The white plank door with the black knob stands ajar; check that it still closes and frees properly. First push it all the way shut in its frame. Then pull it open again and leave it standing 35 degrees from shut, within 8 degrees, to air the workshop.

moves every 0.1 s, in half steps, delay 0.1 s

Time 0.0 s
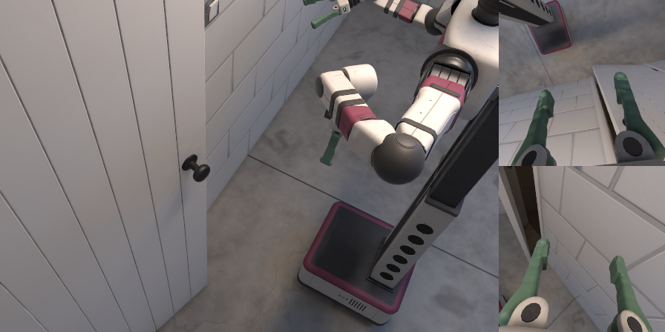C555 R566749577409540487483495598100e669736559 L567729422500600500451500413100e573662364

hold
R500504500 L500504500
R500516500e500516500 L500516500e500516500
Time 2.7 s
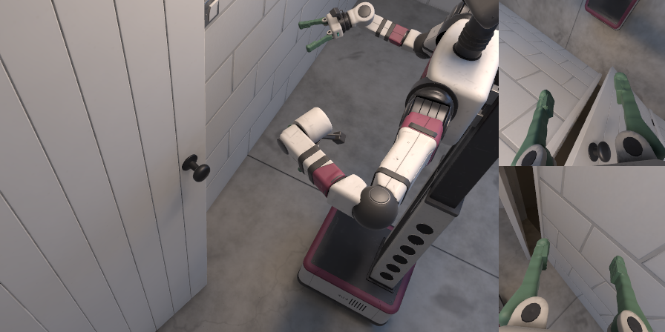C555 R566774577409540486483495598100e669761558 L546753440499589546536543417100e574699362

L343494492562376459500
L345504460562380459500
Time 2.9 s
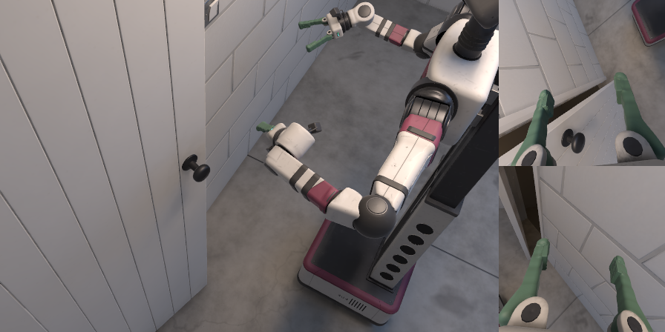C555 R566774577409540486483495598100e669761558 L529751441486577562575550455100e575706361

L356516432558388463500
L378524415550402467500
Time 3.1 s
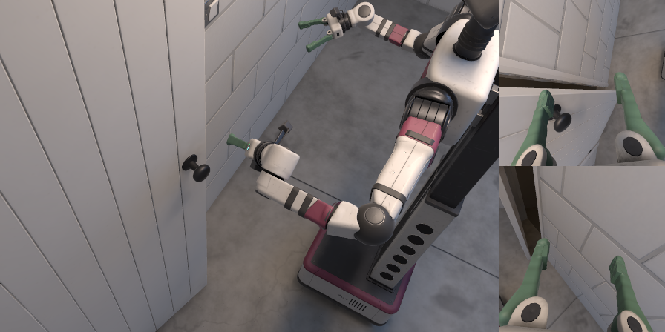C555 R566774577409540486483495598100e669761558 L512752435468565569591540504100e577714361

L407528414542418473500
L438528428531438482500
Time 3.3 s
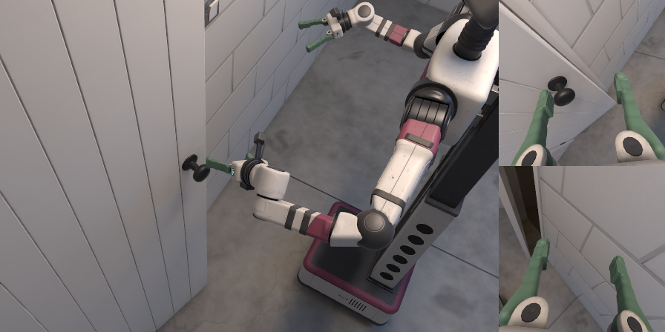C555 R566774576409540486483495598100e669761558 L500755425453558566588524541100e579720361

L463520451520460490500
L484508477507482496500
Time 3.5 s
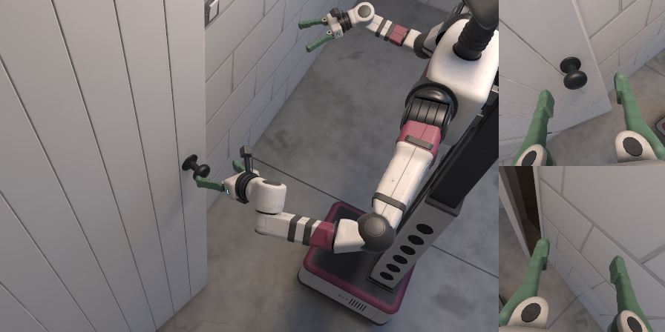C555 R566774576409540486483495598100e669761558 L494758418443554562579514560100e580723361

hold
L500500500
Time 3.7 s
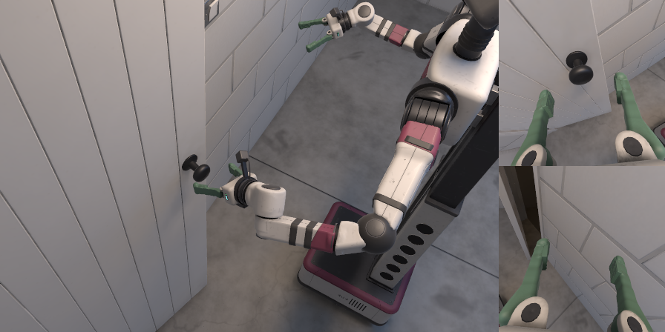C555 R566774576409540486483495598100e669761558 L493759416441554560576512564100e581724361

hold
L500500500500500500460
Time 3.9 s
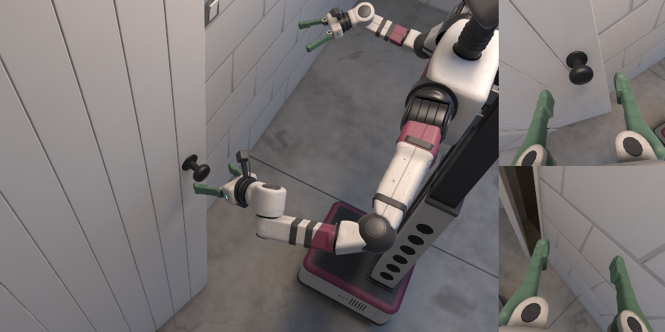C555 R566774577409540486483495598100e669761558 L493759416441554560576512564100e581724361

L480516519502498499460
L452538543501496497460
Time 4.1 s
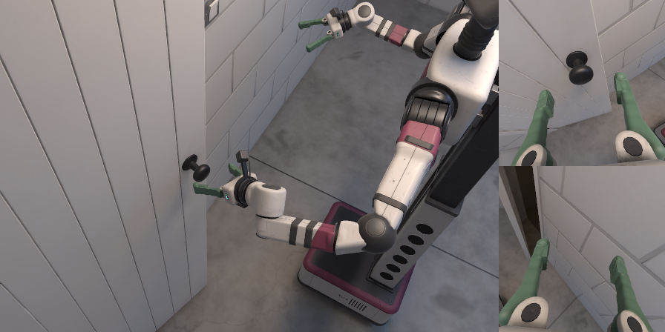C555 R566774576409540486483495598100e669761558 L493759417441554560576512564100e581724361

L447542550
L457534543501496497500
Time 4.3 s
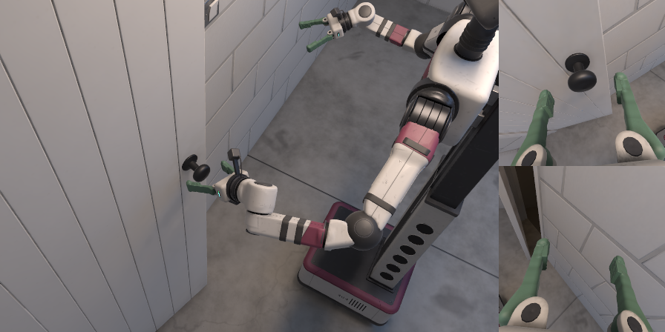C555 R566774576409540487483495598100e669761558 L485765424440554560575511565096e574736371

L476520525499498498460
L496506506499500498460
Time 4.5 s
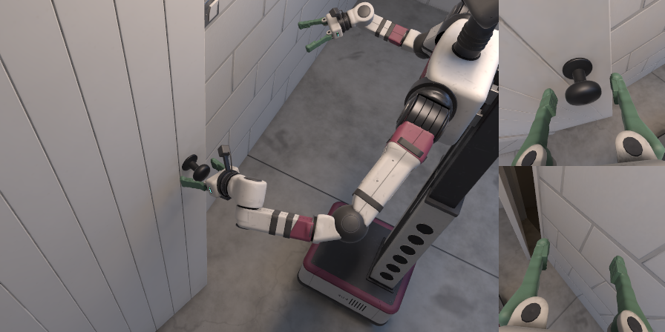C555 R566774577409540487483495598100e669761558 L482767427440554559574510566085e572738374

L504498498500500500460
L503498496500498500468
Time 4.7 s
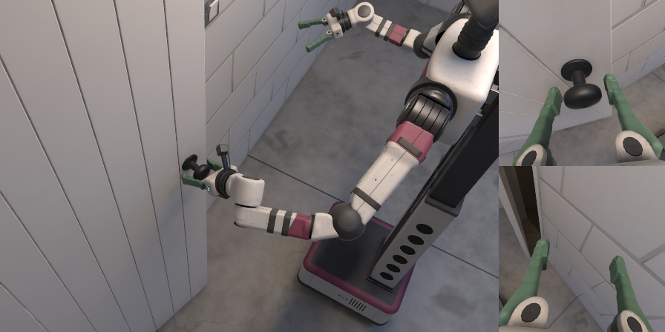C555 R566774577409540487483495598100e669761558 L482768427441554559575510566067e571739375

L499500498
L498502501500500500500
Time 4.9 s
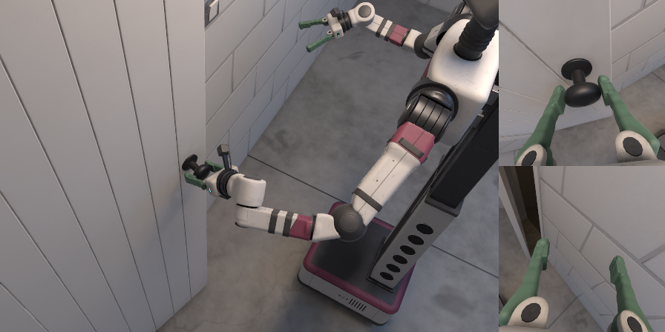C555 R566774576409540486483495598100e669761558 L482767427440554559574510566050e571739375

hold
hold
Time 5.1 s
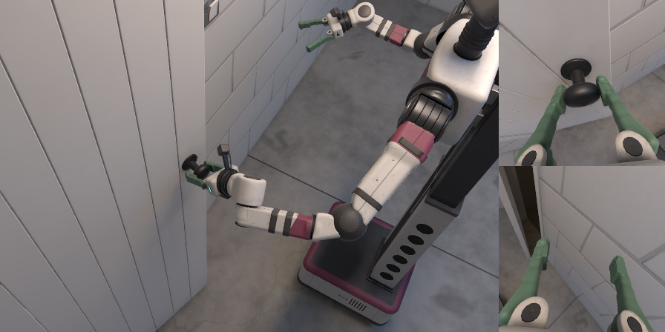C555 R566774577409540486483495598100e669761558 L482767427440554559574510566048e572739375

L488500508501498502500
L475500521501496502500
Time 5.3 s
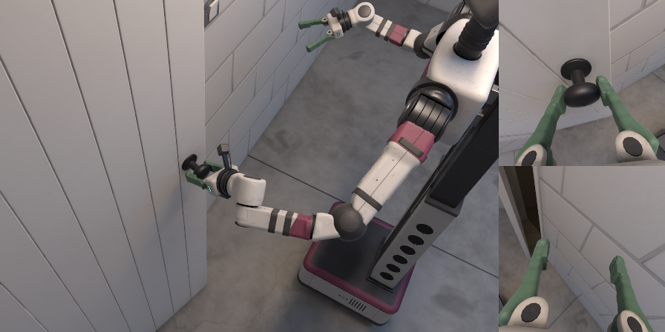C555 R566774577409540486483495598100e669761558 L482767427440554559574510566047e572739375

L457500539499490503490
L440500554500486504500
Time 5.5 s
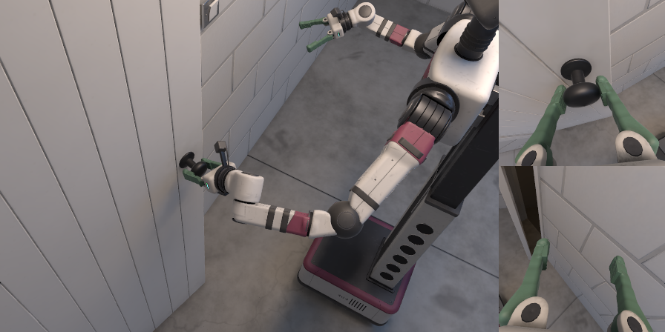C555 R566773576409540486483495598100e669761558 L479767430439554557573510568047e570740378

L431500560500484504500
L431502558500484504500
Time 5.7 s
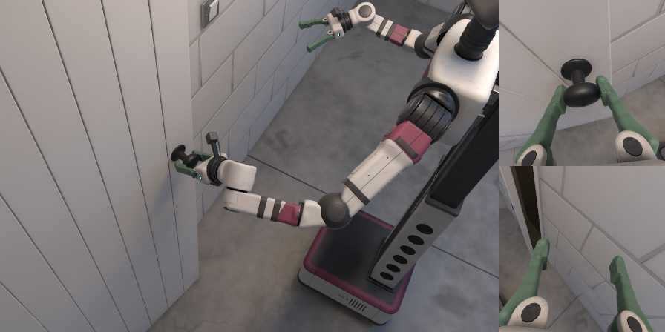C555 R566773577409540487483495598100e669761558 L472767437435553554568510572047e565742384

R497500499 L432502553497484504500
L434502548495484504500
